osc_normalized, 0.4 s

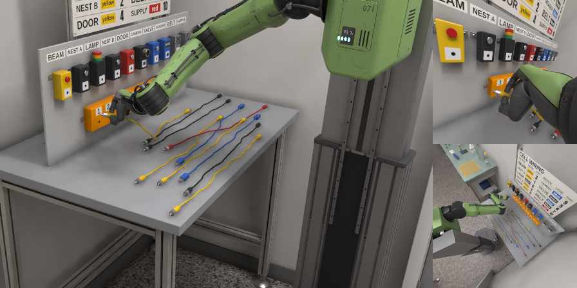R 248 -638 129, 11 -58 -81, -67 -65 37, 1, tips 18 35 106, 19 58 107, 6 45 63, -10 43 56. Base. Camera 1263 370 676, -78 -49 -40, -55 83 6

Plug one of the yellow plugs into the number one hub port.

[-0.199, -0.086, -0.234, 0.054, 0.018, -0.626, 1.00, -0.005, -0.044, 0.031, -0.011, 0.032, 0.025, 0.000, 0.000, 0.000, 0.000, 0.000, 0.000, 0.000, 0.000, 0.000]
